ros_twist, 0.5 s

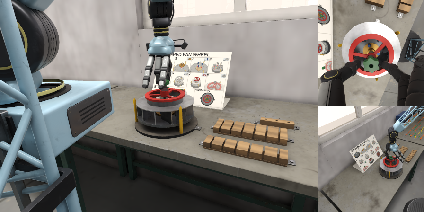R 570 -124 197, 1 0 -100, -100 3 -1, 56, tips 0 -41 176, 30 122 159, 0 39 178, -30 124 157. Base. Camera -235 -378 400, 88 31 -35, 31 -95 -6

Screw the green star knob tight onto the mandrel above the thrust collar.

twist: {linear: {x: 0.000, y: 0.000, z: 0.001}, angular: {x: 0.00, y: 0.00, z: 0.18}}
gripper: {position: 0.056}
thumb: {thumb_x: 0.000, thumb_y: 0.000, thumb_z: 0.000}
index: {index_x: 0.000, index_y: 0.000, index_z: 0.000}
middle: {middle_x: 0.000, middle_y: 0.000, middle_z: 0.000}
ring: {ring_x: 0.000, ring_y: 0.000, ring_z: 0.000}
cmd_vel: {linear: {x: 0.000, y: 0.000}, angular: {z: 0.000}}
